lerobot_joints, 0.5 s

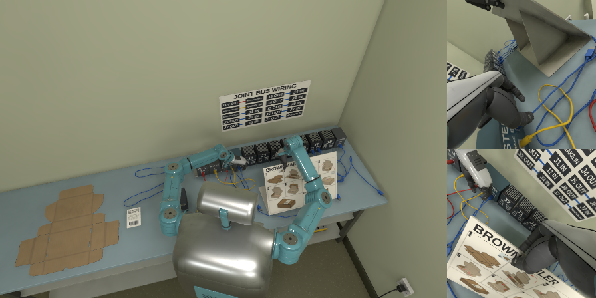R joints 78 26 -48 80 60 -103 16, 553 -184 249, -32 -14 -94, 86 36 -35, 0, tips 14 33 124, 17 48 125, 6 44 63. L joints 80 25 -85 73 89 -48 -21, 574 60 109, 2 1 -100, -45 89 0, 15, tips 15 -26 124, 15 -68 125, 6 -43 74. Torso joints 353. Base. Camera -364 -145 1492, 60 19 -78, 24 -97 -5
{"right_j1.pos": 77.7, "right_j2.pos": 26.3, "right_j3.pos": -48.4, "right_j4.pos": 79.6, "right_j5.pos": 60.3, "right_j6.pos": -102.6, "right_j7.pos": 16.3, "right_grip.pos": 0, "right_thumb_x.pos": 14.5, "right_thumb_y.pos": 33.3, "right_thumb_z.pos": 124.0, "right_index_x.pos": 17.2, "right_index_y.pos": 48.1, "right_index_z.pos": 124.6, "right_middle_x.pos": 6.3, "right_middle_y.pos": 44.2, "right_middle_z.pos": 63.0, "left_j1.pos": 80.0, "left_j2.pos": 25.2, "left_j3.pos": -85.4, "left_j4.pos": 72.6, "left_j5.pos": 88.7, "left_j6.pos": -48.3, "left_j7.pos": -21.0, "left_grip.pos": 16, "left_thumb_x.pos": 15.4, "left_thumb_y.pos": -25.6, "left_thumb_z.pos": 123.9, "left_index_x.pos": 15.5, "left_index_y.pos": -67.9, "left_index_z.pos": 125.1, "left_middle_x.pos": 6.2, "left_middle_y.pos": -43.4, "left_middle_z.pos": 74.1, "t1.pos": 353.3, "forward.pos": 0.0, "left.pos": 0.0, "turn_left.pos": 0.0}

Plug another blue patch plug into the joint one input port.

{"right_j1.pos": 77.6, "right_j2.pos": 26.4, "right_j3.pos": -48.3, "right_j4.pos": 79.7, "right_j5.pos": 60.3, "right_j6.pos": -102.5, "right_j7.pos": 16.3, "right_grip.pos": 25, "right_thumb_x.pos": 14.7, "right_thumb_y.pos": 20.4, "right_thumb_z.pos": 124.4, "right_index_x.pos": 14.4, "right_index_y.pos": 72.3, "right_index_z.pos": 124.8, "right_middle_x.pos": 6.3, "right_middle_y.pos": 44.2, "right_middle_z.pos": 69.0, "left_j1.pos": 80.0, "left_j2.pos": 25.2, "left_j3.pos": -85.4, "left_j4.pos": 72.6, "left_j5.pos": 88.7, "left_j6.pos": -48.4, "left_j7.pos": -21.0, "left_grip.pos": 15, "left_thumb_x.pos": 15.8, "left_thumb_y.pos": -25.0, "left_thumb_z.pos": 123.6, "left_index_x.pos": 15.9, "left_index_y.pos": -67.4, "left_index_z.pos": 124.9, "left_middle_x.pos": 6.0, "left_middle_y.pos": -43.4, "left_middle_z.pos": 73.6, "t1.pos": 353.3, "forward.pos": 0.0, "left.pos": 0.0, "turn_left.pos": 0.0}
